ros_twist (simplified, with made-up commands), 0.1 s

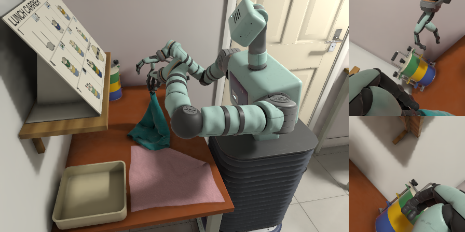R 482 -406 158, 42 3 -91, 90 6 42, 40, tips 13 13 105, 18 66 105, 3 66 105. L 461 -139 216, 29 -18 -94, -45 84 -30, 0, tips 12 -30 105, 18 -41 105, 3 -42 105. Base. Camera 527 788 753, -14 -79 -59, -99 17 1

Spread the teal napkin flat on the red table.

right_twist: {linear: {x: 0.006, y: -0.006, z: 0.005}, angular: {x: 0.01, y: 0.00, z: -0.12}}
right_gripper: {position: 0.040}
right_thumb: {thumb_x: 0.000, thumb_y: 0.000, thumb_z: 0.000}
right_index: {index_x: 0.000, index_y: 0.000, index_z: 0.000}
right_middle: {middle_x: 0.000, middle_y: 0.000, middle_z: 0.000}
left_twist: {linear: {x: -0.079, y: -0.117, z: -0.173}, angular: {x: -0.07, y: 0.15, z: -0.19}}
left_gripper: {position: 0.000}
left_thumb: {thumb_x: 0.000, thumb_y: 0.000, thumb_z: 0.000}
left_index: {index_x: 0.000, index_y: 0.000, index_z: 0.000}
left_middle: {middle_x: 0.000, middle_y: 0.000, middle_z: 0.000}
cmd_vel: {linear: {x: 0.000, y: 0.000}, angular: {z: 0.00}}
